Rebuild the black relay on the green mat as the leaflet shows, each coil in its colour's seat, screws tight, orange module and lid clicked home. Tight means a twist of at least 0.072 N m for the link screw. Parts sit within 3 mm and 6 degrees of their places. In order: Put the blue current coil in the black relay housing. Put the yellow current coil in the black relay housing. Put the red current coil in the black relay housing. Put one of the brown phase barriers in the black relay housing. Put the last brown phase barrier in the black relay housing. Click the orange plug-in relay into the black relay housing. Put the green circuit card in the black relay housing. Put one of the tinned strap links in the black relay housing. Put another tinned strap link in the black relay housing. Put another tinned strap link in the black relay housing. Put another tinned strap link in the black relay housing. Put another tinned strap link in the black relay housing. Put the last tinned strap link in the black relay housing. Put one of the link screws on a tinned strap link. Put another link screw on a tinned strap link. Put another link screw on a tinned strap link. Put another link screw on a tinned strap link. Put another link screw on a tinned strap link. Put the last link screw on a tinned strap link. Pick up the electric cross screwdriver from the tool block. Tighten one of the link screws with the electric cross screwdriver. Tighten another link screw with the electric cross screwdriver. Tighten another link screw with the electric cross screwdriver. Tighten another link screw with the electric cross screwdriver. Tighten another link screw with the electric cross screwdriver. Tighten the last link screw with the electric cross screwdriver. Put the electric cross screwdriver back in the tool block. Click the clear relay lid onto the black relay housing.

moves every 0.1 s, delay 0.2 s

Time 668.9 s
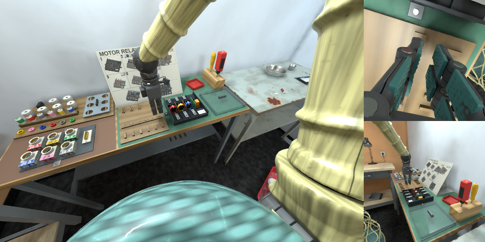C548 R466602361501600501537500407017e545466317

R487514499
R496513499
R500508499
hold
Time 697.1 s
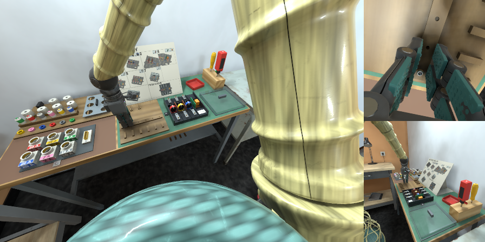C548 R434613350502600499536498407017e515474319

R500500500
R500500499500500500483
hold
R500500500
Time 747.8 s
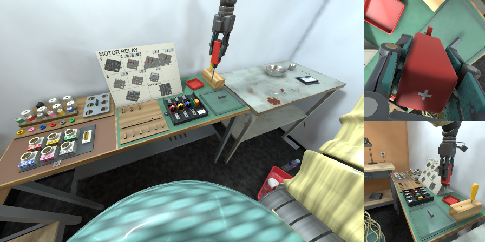C548 R550557427499600498569499428042e606484323

R517498528500518500500
R515499527500516499500
R513501524501513499500
R510504517501509500500
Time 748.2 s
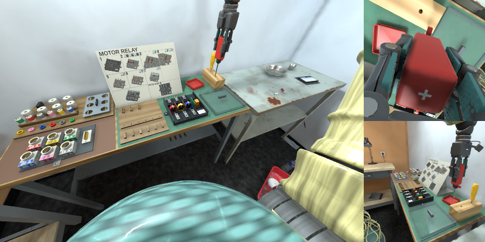C548 R557556439499600498546499411042e600486330

R507507511501506500500
R503505505
hold
hold
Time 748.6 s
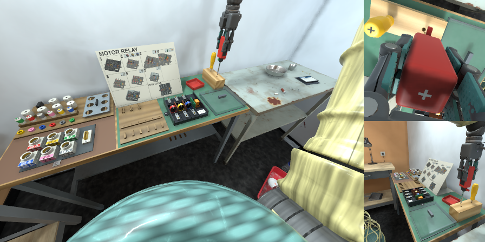C548 R561559447499600499534499406042e598488333

hold
R499507499e504503502
R499516499e505505503
R500522500e504506504
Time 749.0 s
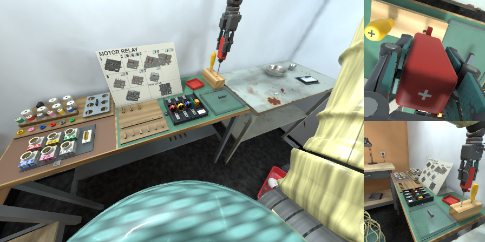C548 R561559447499600499535499406042e599488333

R500523500e503506504
R499521499e503505504
R499518499e502504503
R500515499e502504503
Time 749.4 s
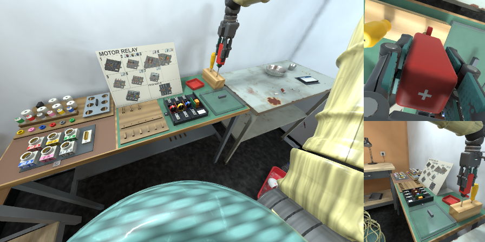C548 R561570446499600499535499406042e601491335

R500513499e502504503
R499508499e501503502
R499504499
R499501499
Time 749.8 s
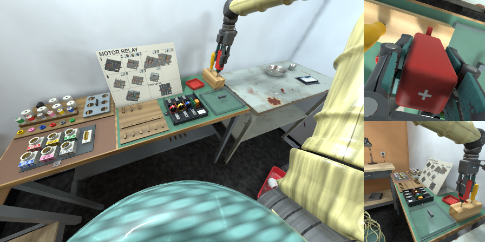C548 R561577446499600499535500406042e602493336

hold
hold
R500501500500501500514
hold
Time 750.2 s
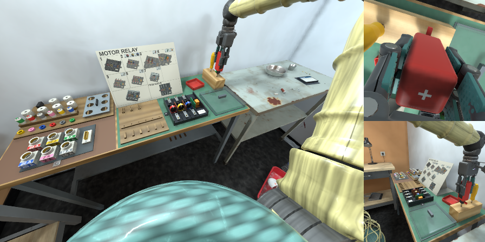C548 R561578446499600499535500406042e601493336

hold
hold
R499498499
R499493499
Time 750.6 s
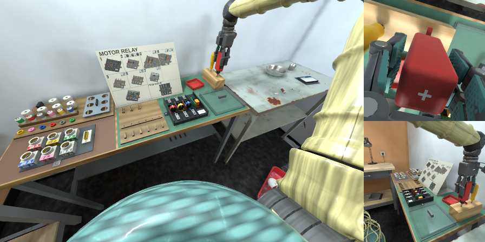C548 R561578446499600499534500406056e601493336

R499487500
R500479500
R500473500
R499466499e497493495
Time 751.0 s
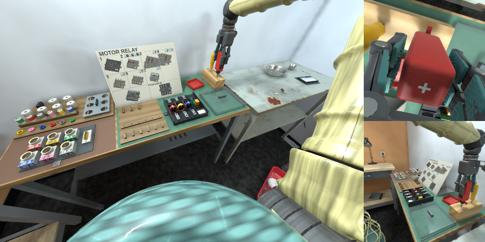C548 R561574446499600499534500406056e601491335

R498464498500499500500e497493495
R492471491500497500500e498490491
R485482481500494499478e501488488
R478492472500488499500
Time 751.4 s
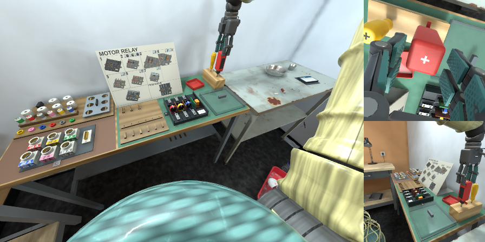C548 R561560446499600499535500406056e600488332

R473499466500484500500
R470503464499482500500
R470505463499481500500e509494487
R470505463500480500500e511496488
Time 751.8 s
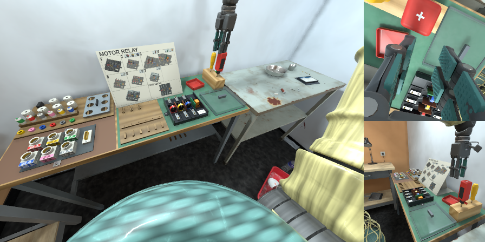C548 R551558433500600500552500415034e602483325

R471504463500481500500e509496489
R470504462499481500500e507496490
R470505463499481501500e505497492
R470505463499481501500e504497493
